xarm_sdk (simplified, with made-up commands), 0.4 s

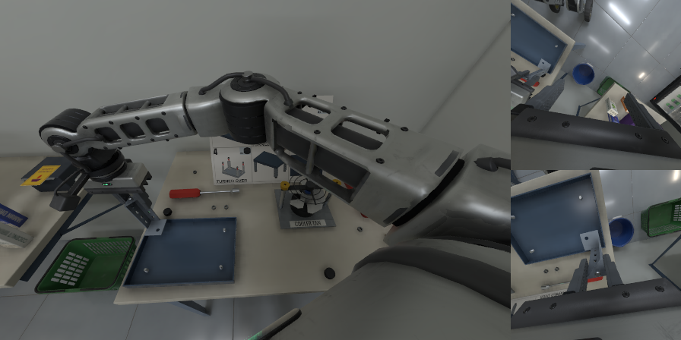R 452 124 131, 0 0 -100, 40 92 0, 28. L 369 350 310, 0 0 -100, 0 100 0, 110. Base. Head -26 46. Camera 113 -35 496, 63 -30 -72, -44 -90 0
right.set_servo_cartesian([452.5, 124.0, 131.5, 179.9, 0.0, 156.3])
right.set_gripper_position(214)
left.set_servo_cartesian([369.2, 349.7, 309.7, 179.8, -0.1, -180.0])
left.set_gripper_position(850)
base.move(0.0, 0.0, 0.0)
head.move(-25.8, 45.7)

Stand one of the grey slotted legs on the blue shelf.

right.set_servo_cartesian([454.3, 124.7, 128.1, 180.0, 0.0, 156.4])
right.set_gripper_position(5)
left.set_servo_cartesian([369.1, 350.0, 309.6, 179.8, -0.1, -180.0])
head.move(-25.9, 45.6)
